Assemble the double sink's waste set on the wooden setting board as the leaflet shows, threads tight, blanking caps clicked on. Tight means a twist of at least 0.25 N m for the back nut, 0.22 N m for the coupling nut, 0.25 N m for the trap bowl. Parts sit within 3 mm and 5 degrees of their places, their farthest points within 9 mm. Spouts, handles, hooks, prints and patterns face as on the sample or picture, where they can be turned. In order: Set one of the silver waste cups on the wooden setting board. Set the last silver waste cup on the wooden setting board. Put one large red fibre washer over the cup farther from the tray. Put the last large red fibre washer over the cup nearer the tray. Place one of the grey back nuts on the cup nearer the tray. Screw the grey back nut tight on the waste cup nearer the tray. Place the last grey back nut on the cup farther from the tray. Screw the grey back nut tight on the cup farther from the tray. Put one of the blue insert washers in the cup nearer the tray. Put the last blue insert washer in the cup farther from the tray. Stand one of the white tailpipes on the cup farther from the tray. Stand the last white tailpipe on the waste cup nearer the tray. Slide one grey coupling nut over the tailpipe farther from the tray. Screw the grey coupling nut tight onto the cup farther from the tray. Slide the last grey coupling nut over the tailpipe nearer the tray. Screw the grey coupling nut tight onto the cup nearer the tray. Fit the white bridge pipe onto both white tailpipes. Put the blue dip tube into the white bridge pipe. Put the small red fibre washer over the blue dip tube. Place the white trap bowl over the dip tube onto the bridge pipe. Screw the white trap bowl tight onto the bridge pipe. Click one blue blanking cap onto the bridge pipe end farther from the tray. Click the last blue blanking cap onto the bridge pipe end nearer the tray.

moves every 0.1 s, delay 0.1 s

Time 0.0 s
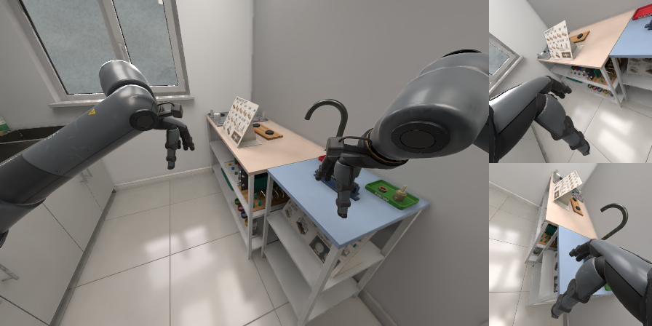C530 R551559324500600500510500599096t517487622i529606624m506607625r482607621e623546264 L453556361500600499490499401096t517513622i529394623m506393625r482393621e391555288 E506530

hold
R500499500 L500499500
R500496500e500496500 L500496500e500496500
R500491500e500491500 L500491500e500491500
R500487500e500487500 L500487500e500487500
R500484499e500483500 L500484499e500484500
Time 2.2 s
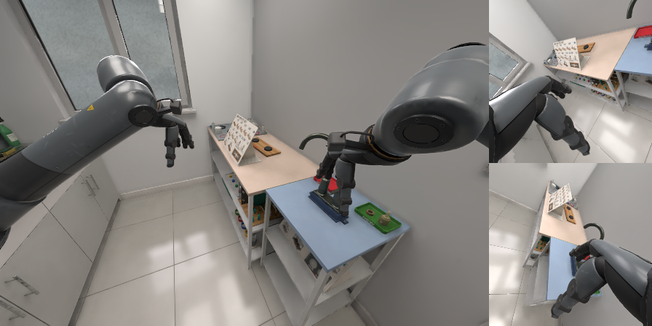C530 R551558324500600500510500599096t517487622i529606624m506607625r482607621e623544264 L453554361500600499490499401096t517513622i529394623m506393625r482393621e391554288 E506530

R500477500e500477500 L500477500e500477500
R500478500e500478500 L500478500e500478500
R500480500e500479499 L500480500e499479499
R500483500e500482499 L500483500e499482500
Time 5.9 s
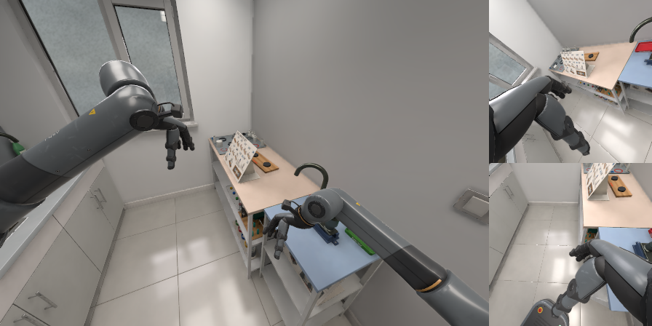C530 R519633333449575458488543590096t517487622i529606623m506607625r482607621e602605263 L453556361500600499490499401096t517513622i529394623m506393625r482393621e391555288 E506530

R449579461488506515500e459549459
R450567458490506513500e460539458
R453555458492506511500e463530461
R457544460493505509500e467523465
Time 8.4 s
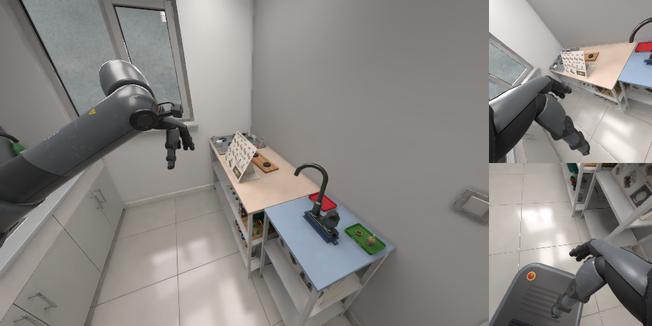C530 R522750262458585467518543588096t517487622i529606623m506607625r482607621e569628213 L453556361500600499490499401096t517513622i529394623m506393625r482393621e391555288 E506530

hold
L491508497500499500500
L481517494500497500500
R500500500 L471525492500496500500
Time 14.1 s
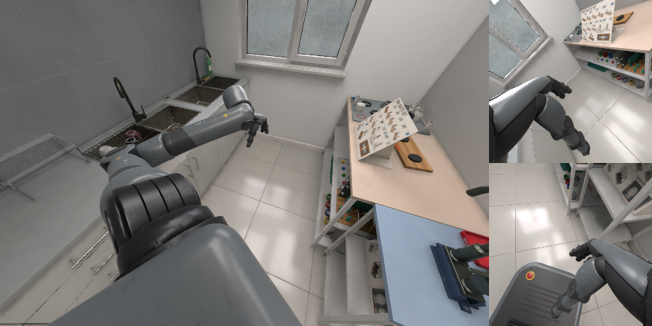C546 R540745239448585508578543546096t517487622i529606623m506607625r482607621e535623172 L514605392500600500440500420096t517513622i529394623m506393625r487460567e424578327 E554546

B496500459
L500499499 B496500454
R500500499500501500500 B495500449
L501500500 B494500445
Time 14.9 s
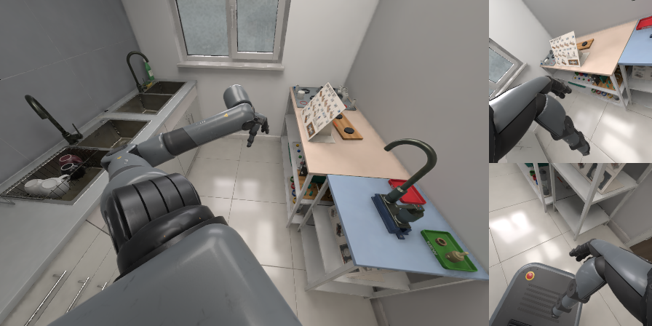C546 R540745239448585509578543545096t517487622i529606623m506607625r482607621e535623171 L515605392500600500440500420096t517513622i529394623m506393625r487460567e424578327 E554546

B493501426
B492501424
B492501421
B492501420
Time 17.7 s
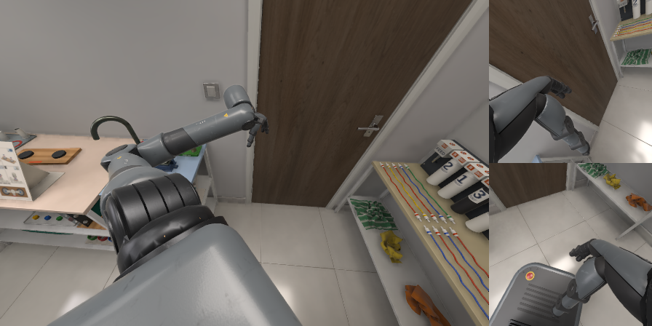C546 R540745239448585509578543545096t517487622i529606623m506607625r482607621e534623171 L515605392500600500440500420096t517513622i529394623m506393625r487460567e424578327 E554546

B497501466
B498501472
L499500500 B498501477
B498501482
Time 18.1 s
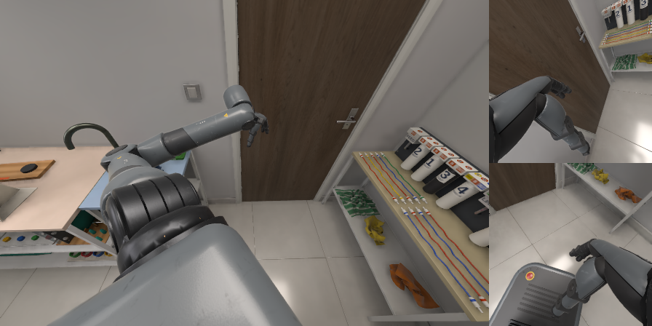C546 R540745239448585509578543545096t517487622i529606623m506607625r482607621e534623172 L515605392500600500440500420096t517513622i529394623m506393625r487460567e424578327 E554546

R500500501 L499500500 B499501488
B500501493
L499500500 B499501496
B494501493
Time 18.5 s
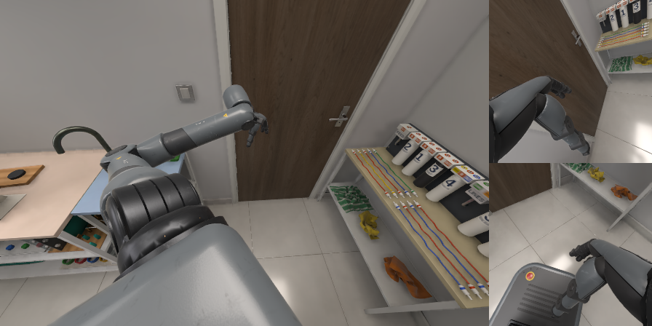C546 R540745239448585509578543545096t517487622i529606623m506607625r482607621e534623172 L514605392500600500440500420096t517513622i529394623m506393625r487460567e424578327 E554546

B485501486
B475501479
L498498497 B466501474
R498499498 B459501469
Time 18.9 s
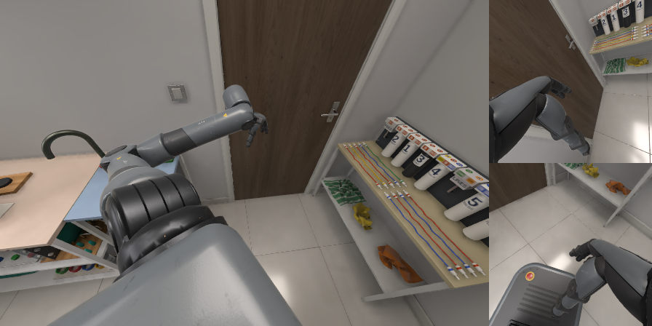C546 R539745239448585509578543545096t517487622i529606623m506607625r482607621e534623171 L514605392500600500440500420096t517513622i529394623m506393625r487460567e423578327 E554546

L498499498500500500500 B451502461
L500499499 B445502453
B440502448
B436503443
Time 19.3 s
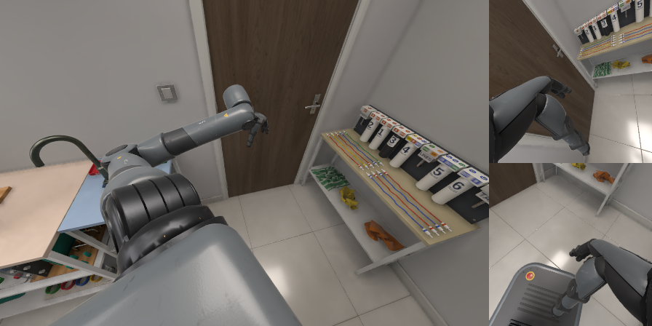C546 R539745239448585509578543545096t517487622i529606623m506607625r482607621e534623171 L514605392500600500440500420096t517513622i529394623m506393625r487460567e424578327 E554546

B433503439
B431504437
B431504437
R500500500 B433504438
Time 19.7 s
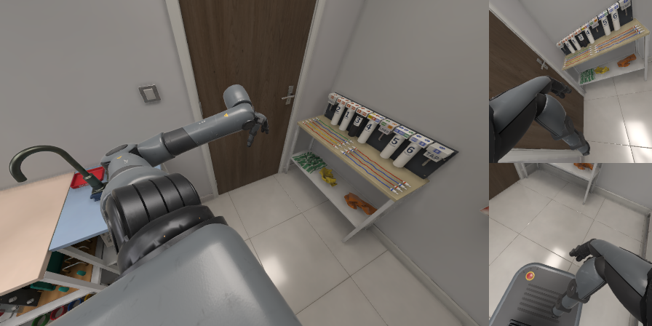C546 R540745239448585509578543545096t517487622i529606623m506607625r482607621e535623172 L515604392500600500440500420096t517513622i529394623m506393625r487460567e424578328 E554546

B434503441
B436503442
B441503445
B447503450
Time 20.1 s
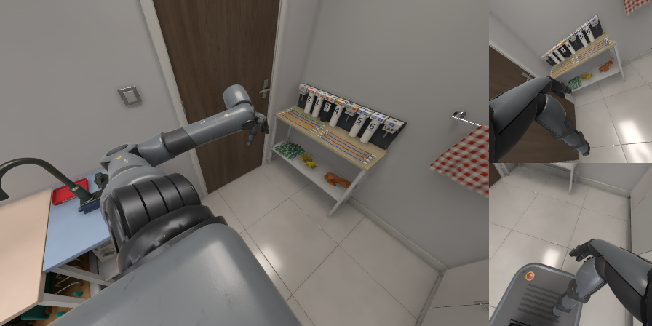C546 R540745239448585509578543545096t517487622i529606623m506607625r482607621e535623172 L515604392500600500440500420096t517513622i529394623m506393625r487460567e425578328 E554546

B453502457
B460501465
B468501472
L500501502 B476501479
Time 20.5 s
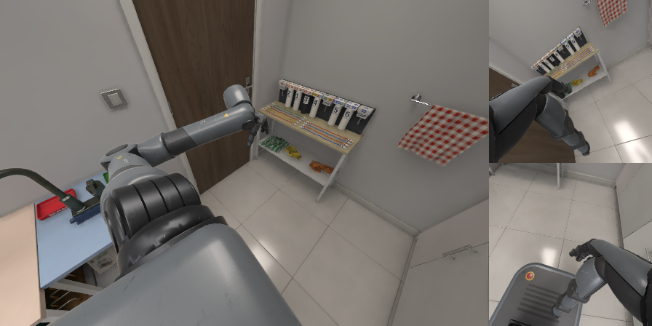C546 R540745239448585509578543545096t517487622i529606623m506607625r482607621e535623172 L515605392500600500440500420096t517513622i529394623m506393625r487460567e425578328 E554546

B485500487
R501500501 L501501502
B497500499
B494500498
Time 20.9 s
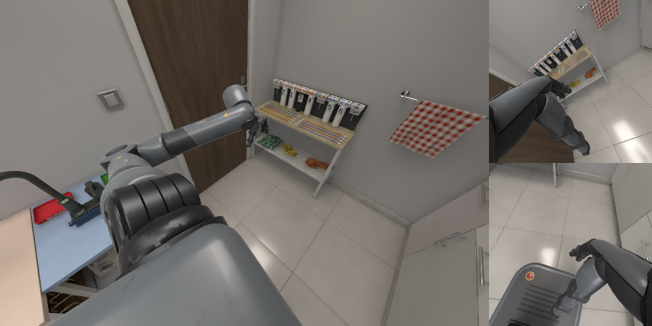C546 R540745239448585509578543545096t517487622i529606623m506607625r482607621e535623172 L514605392500600500440500420096t517513622i529394623m506393625r487460567e424578327 E554546

B489500498
L497498497 B484500499
B479500500
B474500501
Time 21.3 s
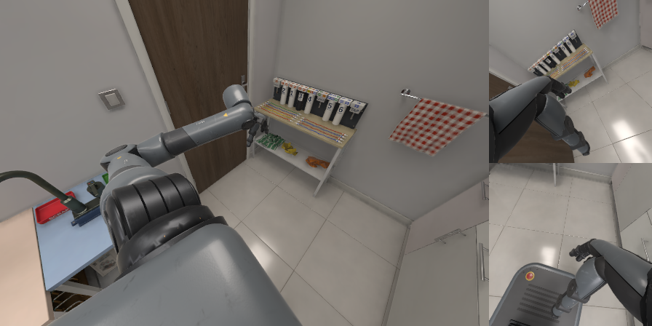C546 R540745239448585509578543545096t517487622i529606623m506607625r482607621e534623172 L514605392500600500440500420096t517513622i529394623m506393625r487460567e424578327 E554546

B469500502
B465500503
B461500503
B457500502
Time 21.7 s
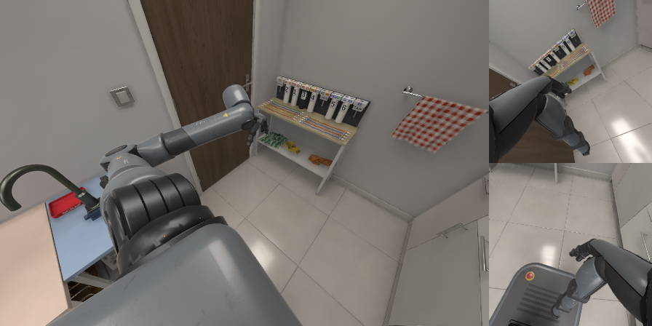C546 R540745239448585509578543545096t517487622i529606623m506607625r482607621e534623171 L514605392500600500440500420096t517513622i529394623m506393625r487460567e424578327 E554546

B453500502
B450500502
B446500502
B443500502
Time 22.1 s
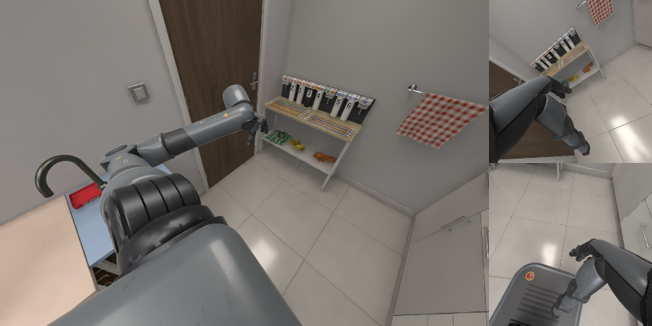C546 R540745239448585509578543545096t517487622i529606623m506607625r482607621e534623171 L514605392500600500440500420096t517513622i529394623m506393625r487460567e424578327 E554546

B439499502
B437499502
B434499501
B432500499
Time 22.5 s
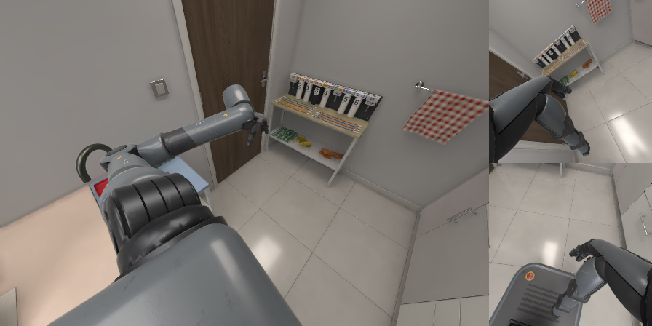C546 R540745239448585509578543545096t517487622i529606623m506607625r482607621e534623171 L514605392500600500440500420096t517513622i529394623m506393625r487460567e424578327 E554546

B430500499
B429500500
B427500500
B426500500
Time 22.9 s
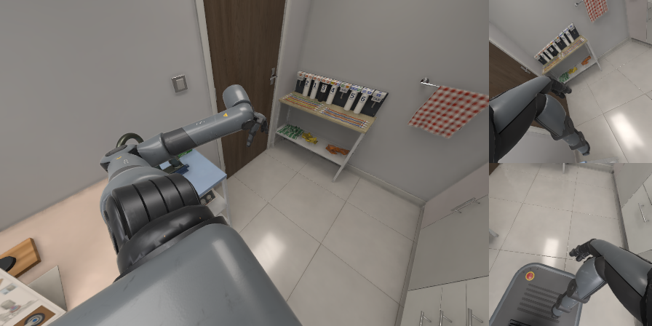C546 R540745239448585509578543545096t517487622i529606623m506607625r482607621e534623171 L514605392500600500440500420096t517513622i529394623m506393625r487460567e424578327 E554546

B426500500
B425500500
B425500500
B424500500
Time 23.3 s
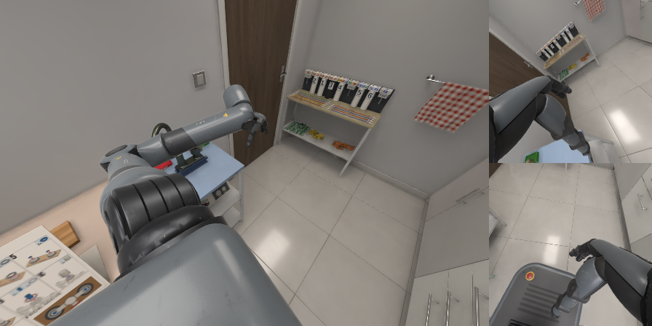C546 R540745239448585509578543545096t517487622i529606623m506607625r482607621e534623171 L514605392500600500440500420096t517513622i529394623m506393625r487460567e424578327 E554546

B426499500
B425499500
B428500499
B428500498
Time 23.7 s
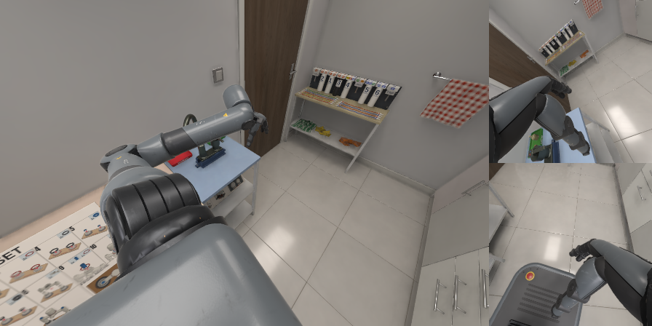C546 R540745239448585509578543545096t517487622i529606623m506607625r482607621e535623172 L514605392500600500440500420096t517513622i529394623m506393625r487460567e424578327 E554546

B430500499
B431500500
B435500500
B437500500
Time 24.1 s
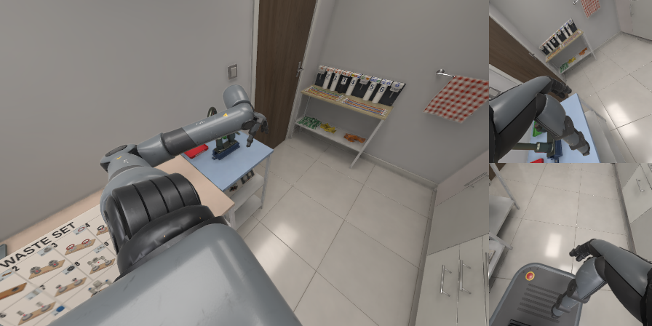C546 R540745239448585509578543545096t517487622i529606623m506607625r482607621e535623172 L514605392500600500440500420096t517513622i529394623m506393625r487460567e425578327 E554546

B439500500
B443500500
B446500500
B449500500
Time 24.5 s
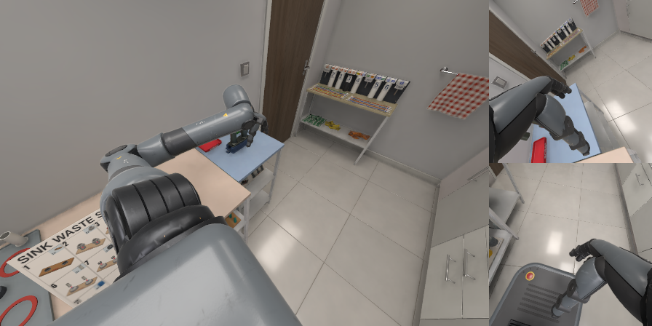C546 R540745239448585509578543545096t517487622i529606623m506607625r482607621e535623172 L514605392500600500440500420096t517513622i529394623m506393625r487460567e425578327 E554546

B452500500
B457500500
B461500500
B466500500
